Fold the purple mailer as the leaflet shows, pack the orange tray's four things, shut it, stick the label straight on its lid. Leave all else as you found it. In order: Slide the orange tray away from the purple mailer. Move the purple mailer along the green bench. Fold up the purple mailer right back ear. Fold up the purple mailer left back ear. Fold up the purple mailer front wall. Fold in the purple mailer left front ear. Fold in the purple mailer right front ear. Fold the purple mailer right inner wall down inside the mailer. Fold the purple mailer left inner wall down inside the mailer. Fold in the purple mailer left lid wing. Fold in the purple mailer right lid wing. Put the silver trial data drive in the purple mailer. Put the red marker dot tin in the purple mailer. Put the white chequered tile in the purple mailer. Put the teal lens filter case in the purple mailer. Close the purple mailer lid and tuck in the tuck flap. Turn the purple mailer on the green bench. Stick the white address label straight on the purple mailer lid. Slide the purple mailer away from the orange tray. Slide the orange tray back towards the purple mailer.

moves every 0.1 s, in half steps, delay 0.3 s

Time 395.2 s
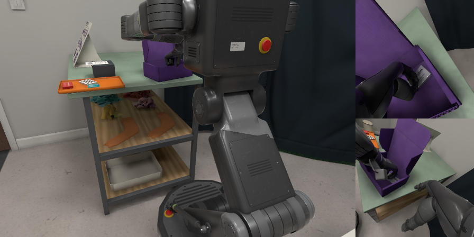C526 R542542585491598482411500545096t515488623i524604625m506607625r490540566l479539559e631498538 L498574565500600500562500422000t517452616i522443622m505445618r490457556l478459551e454513493

Lt502488495i498511497m500506498
Lt502487495i498512497m500507498
Lt502485493i498513496m499508497
L502520492
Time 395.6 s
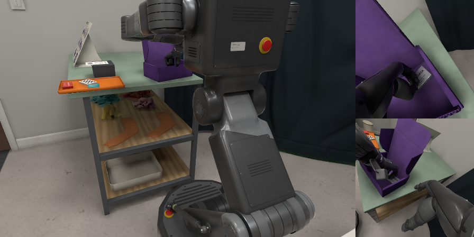C526 R542542585491598481411500545096t515488623i524604625m506607625r490540566l479539559e631498538 L497574565499600501562502422000t516452617i523447622m506449620r490457556l478459551e454514493

L502520492496502498500t503483492i497514495m500508497
Li496513495
Lt503483492m500508497
L499522491t503481491i498516494m499508496
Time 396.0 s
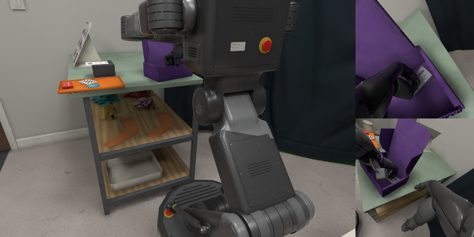C526 R542542585491598481411500545096t515488623i524604625m506607625r490540566l479539559e631498538 L497574565499600502562502422000t516452618i524449623m504452620r490457556l478459551e454514493

Li498516493m499508495
Lt499509505i502499501m501496504r500503510l501502509
Lt498506505i499499502m499497504
L506510494t498512504i497489502m500488504
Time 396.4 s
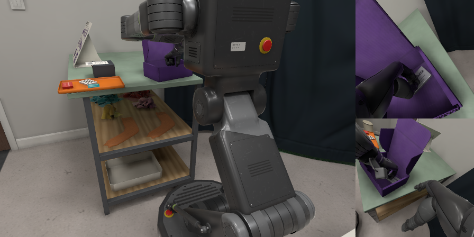C526 R542542585491598482411500545096t515488623i524604625m506607625r490540566l479539559e631498538 L497573565500600502562501422000t517453620i523449624m507453622r490457556l478459551e453514493

L500480493t499515502i499483501m501483502r500500502l500500502e499482503
L499442491t499519501i499473500m501480501r500500501e494462502
L504398481t500519500i499480499m499481500e488446500
L502392456t500516500i500485500m499484500e480446494
